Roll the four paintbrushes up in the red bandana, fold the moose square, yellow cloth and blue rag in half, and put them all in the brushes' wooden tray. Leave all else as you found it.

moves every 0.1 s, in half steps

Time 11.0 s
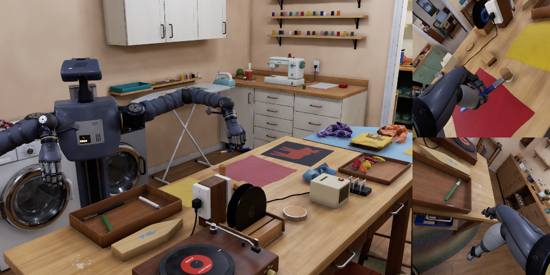C518 R355648591500600500535500406096t515488623i521606624m504606625r487607622l472604602e272630606 L530655688499600500460500592010t515467624i520441626m504442625r487444622l472445610e471607772

L569526560502476498500
L561534553500478500500
L552540543500480500500t498489496
L536548530500486498500
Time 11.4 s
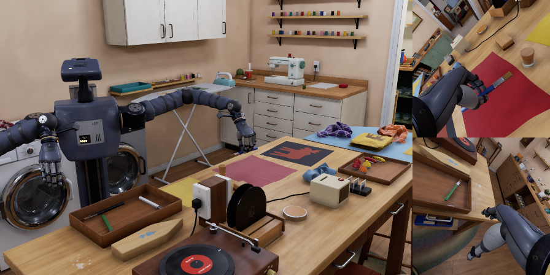C518 R355648591500600500535500406096t515488623i521606624m504606625r487607622l472604602e272630606 L543662700499600500445500583010t515467624i520441626m504442625r487444622l472445610e471607772

L523554519500492498500
L511550511
L506542504502498500500
L502532502
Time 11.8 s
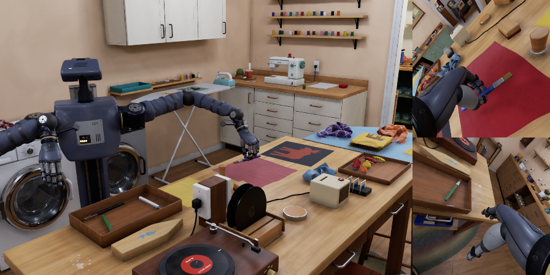C518 R355648591500600500535500406096t515488623i521606624m504606625r487607622l472604602e272630606 L547673703500600500442500581010t514467624i520442625m504442625r487444622l472445610e473609771

L500522502500498500500
L500510500
hold
Lt500489497
